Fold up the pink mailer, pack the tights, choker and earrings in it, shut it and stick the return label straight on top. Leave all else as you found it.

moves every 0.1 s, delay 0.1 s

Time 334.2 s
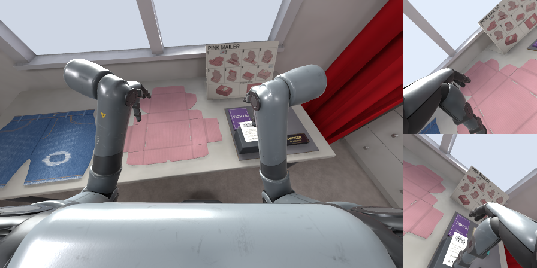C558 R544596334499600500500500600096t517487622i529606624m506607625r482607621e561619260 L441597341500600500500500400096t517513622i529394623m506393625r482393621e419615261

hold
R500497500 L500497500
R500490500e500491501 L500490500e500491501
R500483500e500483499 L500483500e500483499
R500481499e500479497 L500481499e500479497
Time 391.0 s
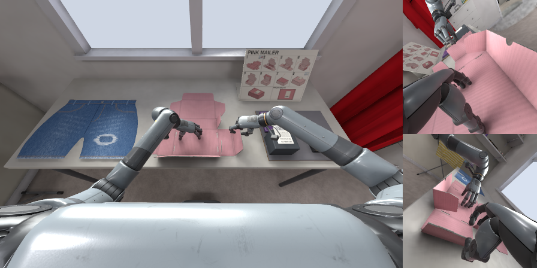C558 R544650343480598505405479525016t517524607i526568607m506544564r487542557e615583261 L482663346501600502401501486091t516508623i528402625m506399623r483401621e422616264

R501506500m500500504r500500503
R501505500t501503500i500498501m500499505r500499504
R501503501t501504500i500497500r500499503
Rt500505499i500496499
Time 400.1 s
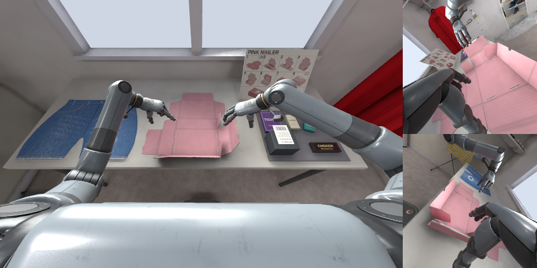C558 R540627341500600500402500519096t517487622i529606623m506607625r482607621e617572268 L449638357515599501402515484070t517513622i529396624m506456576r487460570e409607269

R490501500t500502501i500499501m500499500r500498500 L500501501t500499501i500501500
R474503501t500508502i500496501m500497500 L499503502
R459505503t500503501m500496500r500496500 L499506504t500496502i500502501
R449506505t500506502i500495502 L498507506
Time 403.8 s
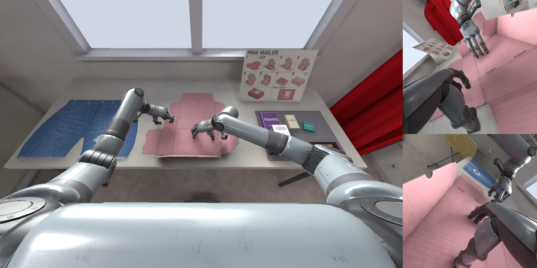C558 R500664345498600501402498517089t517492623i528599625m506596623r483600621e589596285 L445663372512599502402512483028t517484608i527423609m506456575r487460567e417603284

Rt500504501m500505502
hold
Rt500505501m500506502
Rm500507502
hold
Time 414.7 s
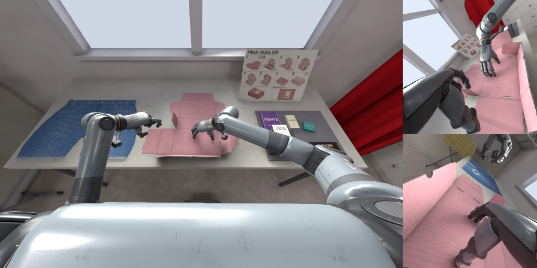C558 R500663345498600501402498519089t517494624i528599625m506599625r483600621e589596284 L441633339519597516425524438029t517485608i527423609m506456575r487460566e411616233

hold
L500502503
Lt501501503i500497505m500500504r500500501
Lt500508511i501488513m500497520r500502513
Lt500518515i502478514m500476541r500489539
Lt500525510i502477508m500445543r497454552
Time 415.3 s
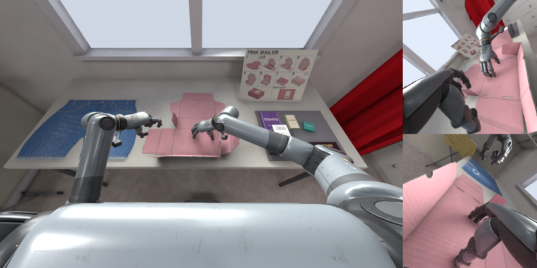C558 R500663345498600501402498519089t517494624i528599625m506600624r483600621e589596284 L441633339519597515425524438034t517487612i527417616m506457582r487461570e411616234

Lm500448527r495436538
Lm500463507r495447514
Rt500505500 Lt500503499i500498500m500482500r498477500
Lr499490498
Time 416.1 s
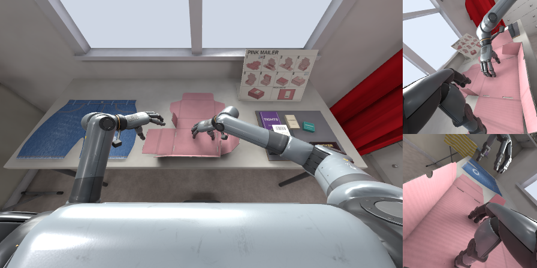C558 R500663345498600501402498518090t517493623i528599625m506599624r483600621e589596284 L441634338519597515427524437096t517511622i529398625m506395624r482395621e412616233

L505505489498491497500t500496501i500501499m500503500r500503500
L505506489498491497500t500494501i500501500m500501500r500503500
L506506488498491496500t500488502i500503501m500502500r500505500
L505505488498490496500t500498500i500503500m500504500
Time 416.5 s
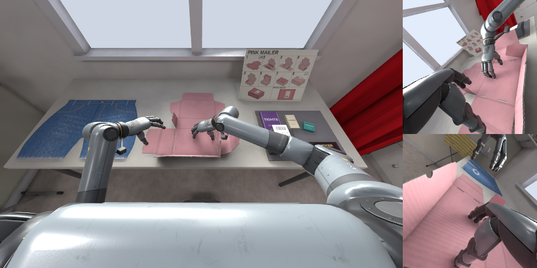C558 R500663345498600501402498518089t517494623i528599625m506599624r483600621e589596284 L443635333522596516437526427091t517507623i528400625m506398624r482398621e417617224

Rt500507501 L505505488498490497500t500493501i500506501m500503500r500505500
L506506489498491497500t500502499i500499499r500502500
L505508489498492497500t500498499i500502499m500505500r500505500
Rt500508502 L505510490498492497500
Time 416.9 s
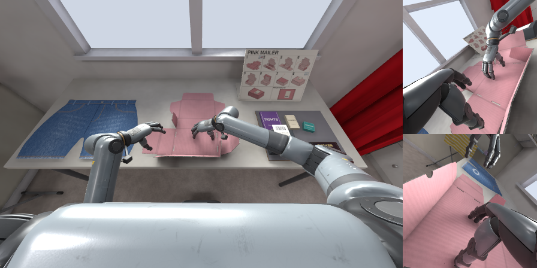C558 R500663346498600501402498518089t517494623i528599625m506600624r483600621e589596284 L446637327524595517450528418081t517500624i528404625m506401624r483403621e424616214

L504512491498492497500t500496500i500504500m500505500r500505500e511495481
L504517493498494498500t500498500m500501500e500492483
L502522495499496499500t500490501i500506501m500503500r500505500e493491486
Rm500500501 L501528497500498499500t500498500i500502500r500502500
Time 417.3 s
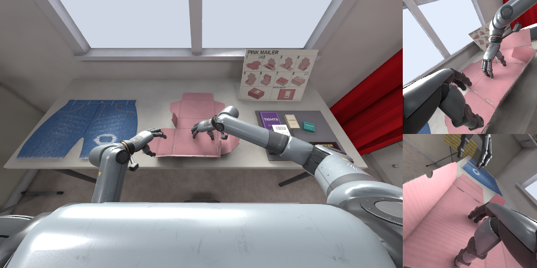C558 R500663346498600501402498518089t517494624i528599625m506600624r483600621e589596284 L448642322526595518461527412075t517498624i528407625m506406624r483408621e428614205

L500532498t500497500i500503500m500505500r500504500
L500531501i500502499m500505500
Rm500499502 L500528504500500500500t498496501i500503500m500505500
L502517505t499492501i500501500m500501500r500503500
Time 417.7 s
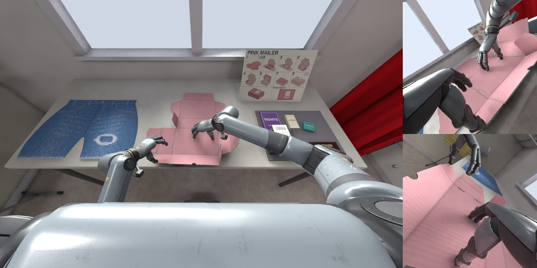C558 R500663346499600502402499519088t517495624i528599625m506601624r483600621e589596285 L448653320526595517462527411077t518504623i527411625m506411624r484413621e428612203

R502517497t499507501 Lt499487501i500502500
hold
Li500501500
Rt499506501m500498501
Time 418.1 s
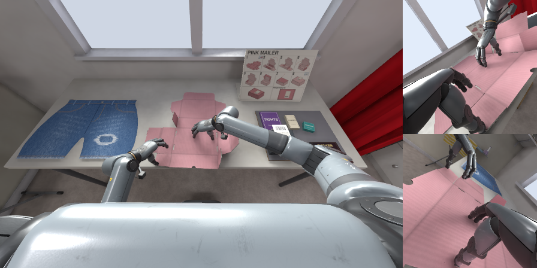C558 R500663346499600502402498519088t517495624i528599625m506600625r483600621e589596285 L448657319526595517462526411077t517506623i527413625m506412624r484415621e428612203

L501499511
L501494518
Rt499506501m500497502 L501490524
Rm500497502 L503488529500500498500
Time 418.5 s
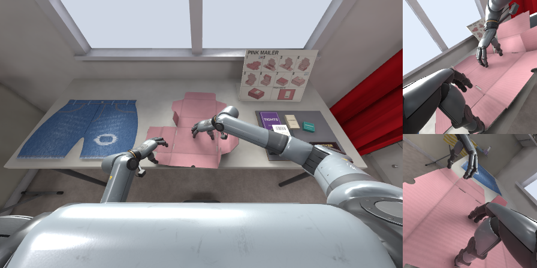C558 R500663346499600502402498519089t517494624i528599625m506601624r483600621e589596285 L448656322526595517462526411076t515505623i527413625m506412624r484415621e427613205

L507488530498501497500
Rm500496502 L513490528496501495500
Rt502508502 L519493525494500495500
L525497521492498497500
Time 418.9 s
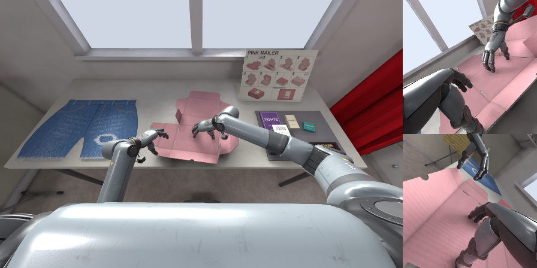C558 R501664347498600502402498519090t514493623i528599625m506600624r483600621e590596284 L449651331528595511462522410079t511508622i527413625m506412624r484415621e425617217

Rt504508502 L530500517491497499500m500501500
L532504512491496501500e507506520
Rm500501501 L526505506491494504500t503491501i500502500m500502500r500502500e504503515
Rt505507501 L520504500491493507500t501493500i500505500m500504500r500504500
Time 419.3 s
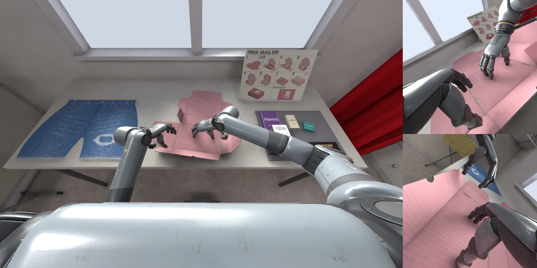C558 R500663346498600502402497519088t514494623i528599625m506597625r483600621e589596284 L459649336527596498464508407065t516494624i527413625m506413624r484415621e426620228

L520505495491493508500t500497500m500505500r500505500e509503509
Rm500501502 L522507491492493510500t500493499i499509500m500510500r501509500e502501507
Rt506507502 L520508490494494510500t500490500i499512500m500512500r501512500e501500504
R501517495 L516508489496494508500t500490500i499512500m500512500r501511500
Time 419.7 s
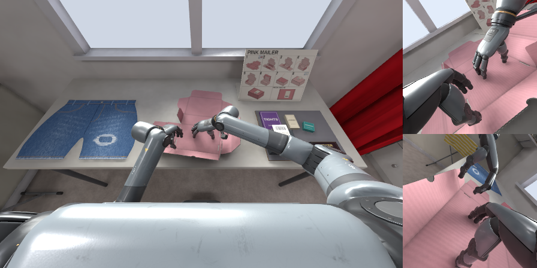C558 R500663346498600502402498518088t515494623i528599625m506598624r483600621e589596284 L468652333516598487475492404053t517488624i527419625m506419625r485421621e429621232

Rt506507502m500501502 L510506493498496505500t500490500i499505500m500505500r500505500
Rt506507502m500502502 L504503498t500497500i500505500m500505500r500503500
R501517495t507507502 L500502501499500501500t500497500r500501500
Lt500497499i500503499m500502499
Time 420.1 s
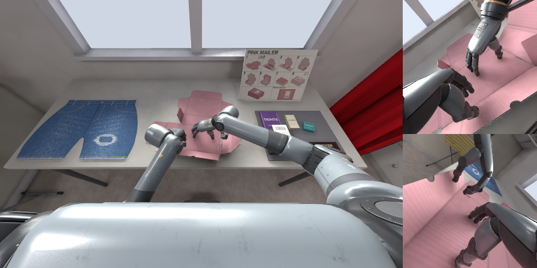C558 R500663346498600502402498518088t515494623i528599625m506598625r483600621e589596284 L473654329508598485482487403031t517477624i526430625m506430625r485431621e431622232

Rm500503501 Lt501486497i499508498m500504499
R502517495m500504501 L500501502t500497500i500502500m500501500
Lt501492498i500504499m500503499
Rt507507501m500504501 Lt499505501i500496501m500499501
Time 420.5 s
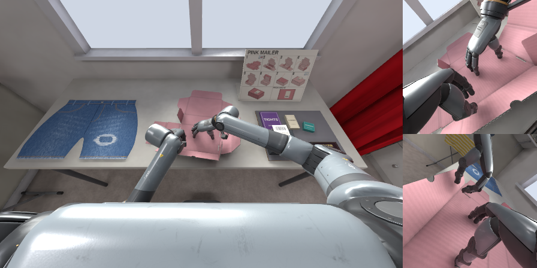C558 R500663346498600502402498518087t516494624i528599625m506598625r483600621e589596284 L473654329508598484482486403017t517469622i525437624m506434624r486432621e431622232

Rt507506501m500504501
Rm500505501 L497498504501502499500t499508502i501494501m500496501r500498500
L493493508502503497500t500503501i500498500m500499500r500501500
L489489512504504495500t500505500i500495500m500496500r500496500
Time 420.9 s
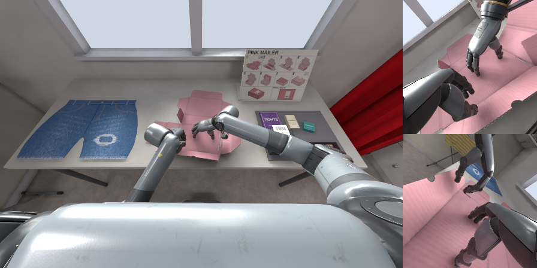C558 R500663346499600502402498518087t516495624i528599625m506598624r483600621e589596284 L472653330508599485480487403026t516474624i525432625m506432625r485431621e431622232

L488486514505505494500t500501500i500499500m500499500r500499500
Rm500505501 L489481513504504495500t500505500i500495500m500495500r500495500
L492474512503502497500t500501500i500499500m500498500r500499500
Rm500506501 L496470510501501498500t500505500i500495500m500495500r500495500
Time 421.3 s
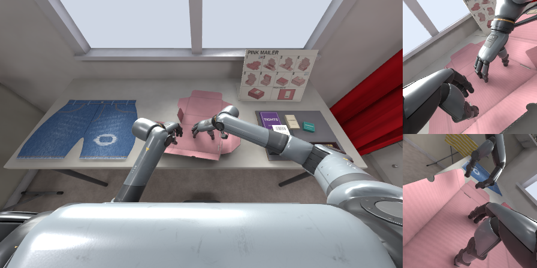C558 R500663346499600502402498518087t518495624i528599625m506598624r483600621e589596284 L468645335515598491473495404033t516478624i526428625m506428625r485428621e427621234

Rt505505501 L499468508t500502500i500498500m500498500r500498500
L499472510498499497500t500505500i500495500m500495500r500495500
L499480514497498493500t500502500i500498500m500498500r500498500
Rt504505501m500506501 L499488518496497488500t500505500i500496500m500496500r500495500
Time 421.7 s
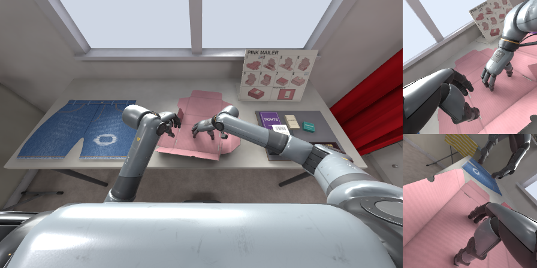C558 R500663346499600502402498518087t519495624i528599625m506599624r483600621e589596285 L467632339519598491473496404041t516482624i526424625m506424625r485424621e426621241

Rt503505501 L498496521495495485500t500502500r500497500e505500515
Rm500507501 L497500522494494484500t500505500i500495500m500496500r500495500e501499515
Rt502506501 L497501523494494484500t500503500i500497500m500497500r500497500e493497514
R501516495 L497502523494494483500t500505500i500496500m500496500r500496500e492496513
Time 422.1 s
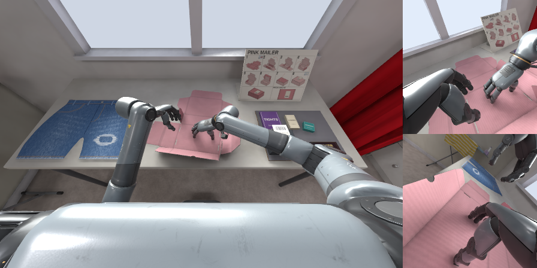C558 R500663346499600502402498518087t519495624i528599625m506599624r483600621e589596284 L468629347541590485479494402049t516486624i527420625m506420625r484419621e428621248

L497503522494494483500i500498500m500496500
Rt501506501 L497502522494495483500t501505500i500496500m500496500r500496500
Rt501506502m500507501 L498502522495495483500t501505500i500498500m500496500e498497512
Rt501506502 L498503522495494484500t500505500i500495500m500496500r500496500e493496511
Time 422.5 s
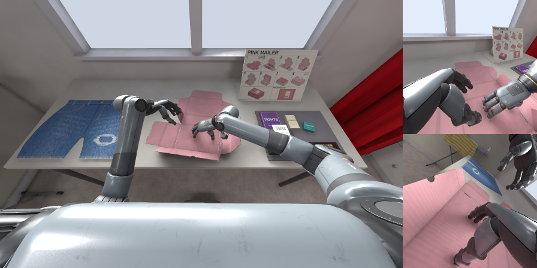C558 R500663346499600502402498518087t518496624i528599625m506599625r483600621e589596284 L468628355564575482484489402059t517491624i527416625m506415625r484415621e428620254

L497503522494494484500t500505500m500496500
L497503522494494483500t500504500i501495500m500496500r500495500
Rt500505500 L498503522494494483500t500505500i500495500m500497500r500497500e499497512
L499504522494494484500t500505500i501494500m500495500r499494500e495496511
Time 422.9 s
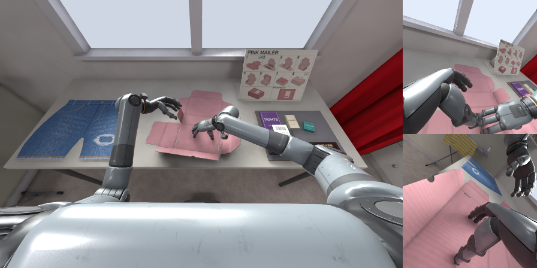C558 R500663346499600502402498519086t518497625i528599625m506599625r483600621e589596284 L468628364582554482489484402069t517496624i527411625m506410625r484411621e427618260

Rt500504500 L497506522494494484500t500506500i501494500m500497500
Rm500507500 L497512520494494484500i500495500m500494500r499494500
Rt500504501 L497522517495495486500t500506500i501494500m500492500r499493500e500496509
Rt499504501 L496529512497496490500t500505500e495496506
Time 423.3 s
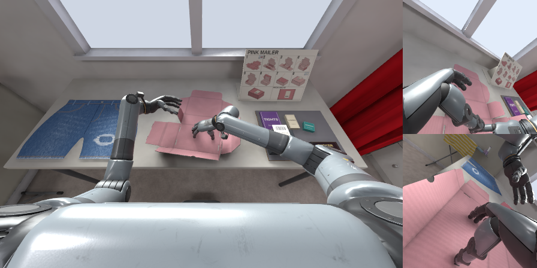C558 R500663346499600502402498519087t518496624i528599625m506599625r483600621e589596284 L468631373594531485492477403083t517503624i528403625m506405625r483404621e428617265

Rt499503501 L494534505
L495537500r500495499
L497544496r499490499
R501517499t502502500 L502545495r499487499
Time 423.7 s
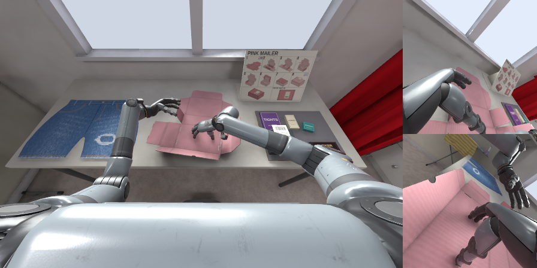C558 R501664347499600502402499519088t515496624i528599625m506603624r483600621e589597286 L464637378596525491495484401091t517507624i528400625m506399625r483409621e427616270

R500504506499500500500m500503501 L501496511500499498500i500499500r499489499 B500500500
Rt503504501m500504501 Lr500497499
Rm500500501 L496487503r500501500
Lr500503501
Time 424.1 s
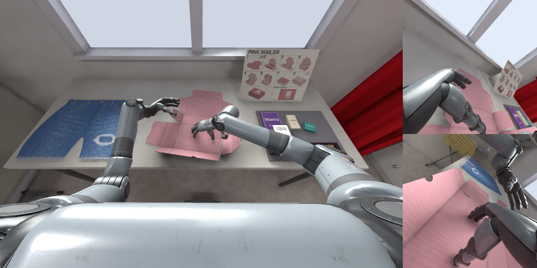C558 R500663346499600502402498519091t518495624i528599625m506605625r483600621e589596283 L464638377596525492496484401092t517507624i529399625m506399625r482396620e427615267

Rm500497500
Rt499500500 L501501501
Rt499500500m500496500 L501501500r500501500
Rt499500500m500495500
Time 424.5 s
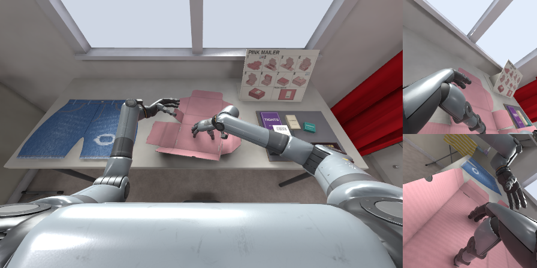C558 R500663346499600502402498519091t518494624i528599625m506604625r483600621e589596283 L464638377596525491496483402092t517507624i529399625m506399625r482398621e427615267

R501508499t499504501i500498501m500499500
R501513499t499511501i500494501m500498500
R502516499t499516502i499492501m500497501 L500501501
R502518499t499515502i500495501
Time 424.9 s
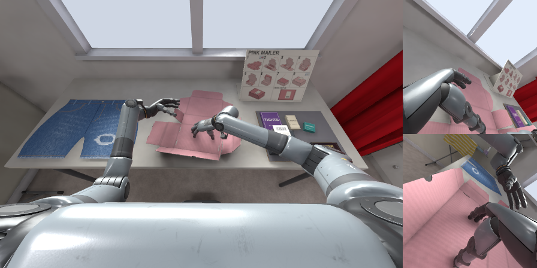C558 R500664347499600503402498519090t518493623i528597625m506602624r483600621e589596284 L464638377596525491496483402092t517507624i529399625m506399625r483399621e427615268

Rt499513502i500496501
R503518499t499510502i500498501m500499501
Rt499509502i500499500
Rt499508502
Rt499509502
hold
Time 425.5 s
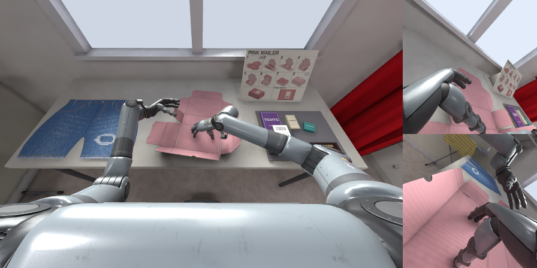C558 R500664347498600503402498519090t518492623i528596625m506602624r483600621e589597285 L464638377596525491496483401092t517507624i529399625m506399625r483399621e427615269

Li500501500
R503517499 L491498505500500501500
L477492508501501501500
L472492512504503504500t500498500i500501500r500503500
R503516499 L478497515509505508500t500490502i500505501m500503500r501506500
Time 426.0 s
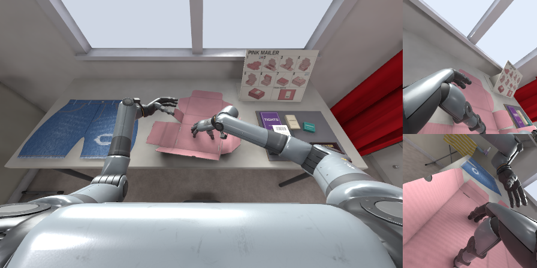C558 R500664347498600503402498519090t518493624i528596625m506602624r483600621e588597285 L459636378596526491495484401091t517507624i528400625m506399625r483399621e424614270

L486502516512506510500t500498500i500502500m500502500r500502500
L491505515512507511500t500497500i500504500m500504500r500503500
L494507514512507511500t500500499m500504500r500504500
L495508513512507511500t500498500i500504500m500505500
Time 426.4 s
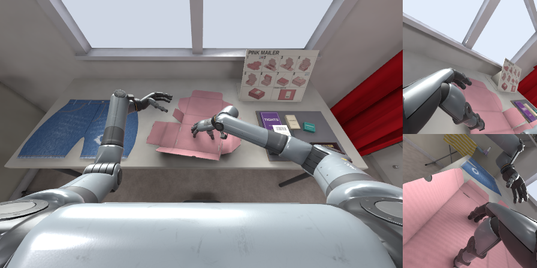C558 R500664347498600503402498519090t518493624i528596625m506602624r483600621e589597285 L452635384591541488487499401083t517502624i528404625m506402625r483403621e421608278

L495508513512507511500t500498500i500504500m500505500r500505500
L495508513512507512500t500497500m500505500
L496508513512506512500i500503500m500505500r500505500
L497509513513506511500i500503500m500505500
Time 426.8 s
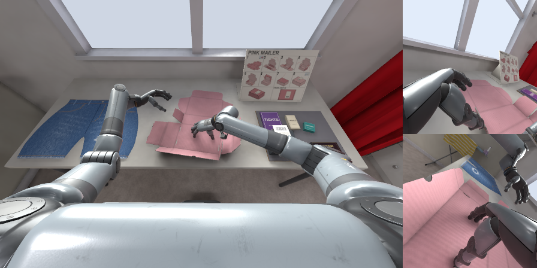C558 R500664347499600503402498519090t518493624i528596625m506602624r483600621e589597285 L449638388581558488475515404075t517499624i528408625m506408625r483409621e420603286

L501513511511506510500t500498500i500504500m500504500r500503500
L509519508508505508500t500498500r500502500
L515524504505503505500t500498500i500503500
L518525501t500498500
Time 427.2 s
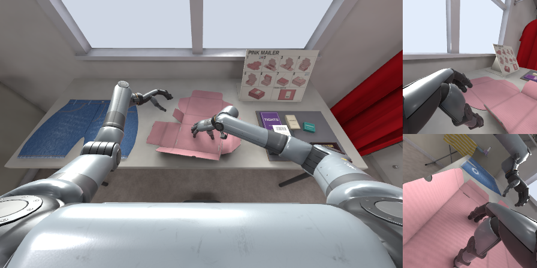C558 R500664347499600503402498519090t518493624i528596625m506602624r483600621e589597285 L450644392571570493464527411068t517497624i527412625m506413625r484413621e422599291

L517522500t500498500
L514518500t500498500
L509513501t500498500
Lt500497500i500502500m500502500
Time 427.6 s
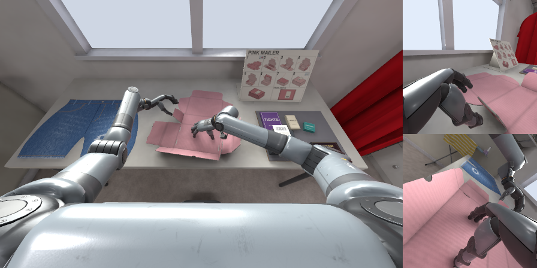C558 R500664347499600503402498519090t518493624i528596625m506602624r483600621e589597285 L457653392569572493463528411065t517495624i527414625m506413625r484413621e426599292

Lt500488500i499507500m500505500
L500502502t500501500i500500499m500501500
Lt500502500i500497500m500498500
Lt500505499
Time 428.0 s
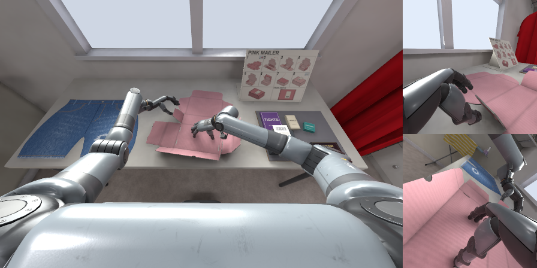C558 R500664347499600503402498519090t518493624i528596625m506602624r483600621e589597285 L458654391569572493463528411054t517488624i527418625m506417625r484413621e427599292

L503499502500500501500
L508494501501499503500
L514491499502498507500
L519490498503497510500
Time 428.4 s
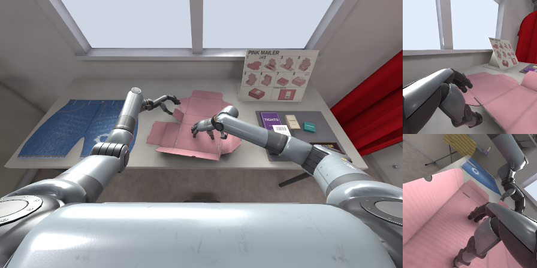C558 R500664347498600503402498519090t518493624i528596625m506602624r483600621e589596284 L459652391568573494463528411063t517493623i527414625m506414625r484413621e427602289

L523490497505497511500
L526493497505497512500
L526498497505496513500
L527502497505496512500
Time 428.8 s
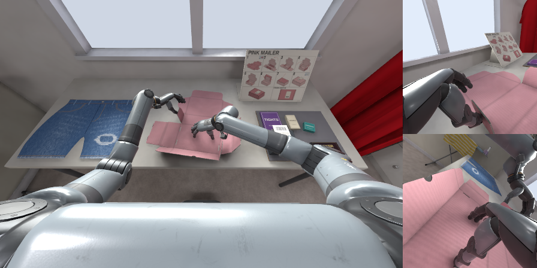C558 R500664347499600503402498519090t518493624i528596625m506602624r483600621e589597285 L468648390555584503462527411063t517493623i527414625m506414625r484413621e429610279

L526508498504497511500e509506490
L524512498504497510500e504503493
L520513499504497509500e501502495
L516513499503498507500e500502497
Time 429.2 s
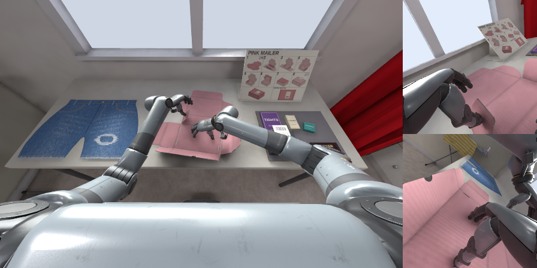C558 R500664347499600503402498519090t518493624i528596625m506602624r483600621e588597285 L479650388539591512463527411063t517493623i527414625m506414625r484413621e432614274

L510511500501499504500t500499501e499501499
hold
L501503502
hold
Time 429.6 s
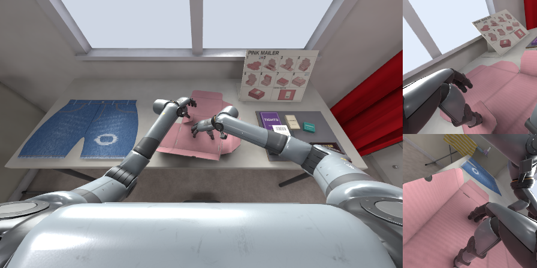C558 R500664347499600503402498519090t518493624i528596625m506602624r483600621e588597285 L483653387532593515463527411063t517493624i527414625m506414625r484413621e432614274

hold
L499501503
L494495504499501498500
L488487505499501497500
L483478505498501496500t500500499
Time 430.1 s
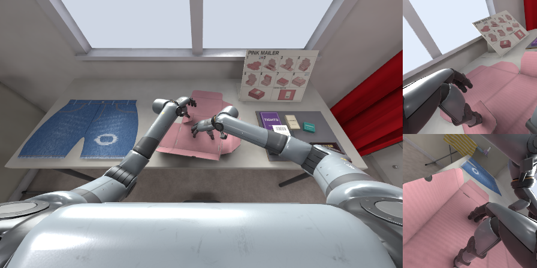C558 R500664347499600503402498519090t518493624i528596625m506602624r483600621e588597285 L482652387533593515462528412062t517492624i527414625m506414625r484413621e431614274

L480470504498501496500
L478464499499501498500
L479463489
L485477471501501501500
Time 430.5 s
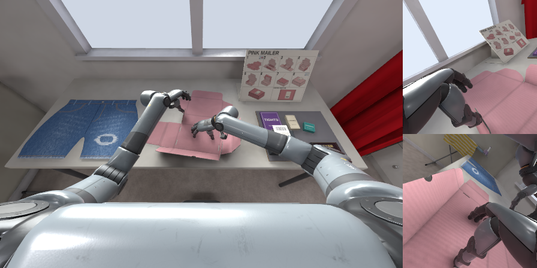C558 R500664347499600503402498519090t518493624i528596625m506602624r483600621e589597284 L474639387538592513463528412062t517492623i527414625m506414625r484414621e424612274

L491493454503502501500
L494501446503503501500
L494502445502503502500
L494503446502502502500
